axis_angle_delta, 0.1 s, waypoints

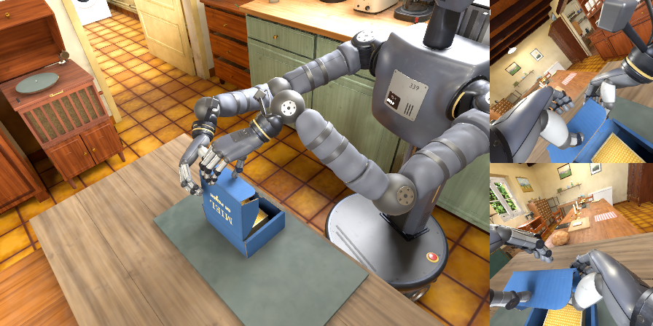R 747 -4 173, -10 81 -58, 99 15 4, 35, tips 14 21 124, 21 71 125, 4 72 125, -13 71 122, -28 70 110. L 714 31 229, 36 -3 -93, -93 9 -36, 53, tips 14 -12 125, 21 -79 125, 4 -79 125, -13 -80 121, -28 -82 110. Base. Camera 853 574 766, -26 -69 -68, -90 42 -9

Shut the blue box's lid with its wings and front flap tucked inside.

right position: 0.4 -0.9 -0.4; rotation: -0.64 0.41 -0.65 0.2; gripper: 4.9; thumb: 0.1 -1.2 -0.1; index: 0.0 0.3 0.0; middle: 0.0 0.3 0.0; ring: 0.0 0.3 0.0; little: 0.0 0.5 -0.1
left position: -0.1 0.0 -0.4; rotation: -1.00 0.06 0.06 0.2; gripper: 5.0; thumb: 0.0 -0.3 0.0; index: 0.0 -0.1 0.0; ring: 0.0 -0.1 0.0; little: 0.0 0.0 0.0
base: -0.1 0.0 0.0
